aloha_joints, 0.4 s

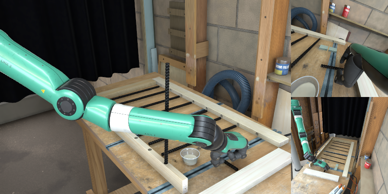R joints 92 49 35 42 -60 -44, 208 -783 896, 30 5 -95, 53 -84 12, 14, tips 24 34 133, 26 82 135, 8 54 93. Camera -645 -738 1513, 88 23 -41, 22 -97 -7
[1.606, 0.861, 0.612, 0.729, -1.039, -0.766, 0.11, 0.024, 0.034, 0.133, 0.026, 0.082, 0.135, 0.008, 0.054, 0.093]

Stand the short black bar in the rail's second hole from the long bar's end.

[1.605, 0.886, 0.534, 0.751, -0.998, -0.807, 0.12, 0.023, 0.034, 0.133, 0.025, 0.083, 0.135, 0.008, 0.054, 0.093]
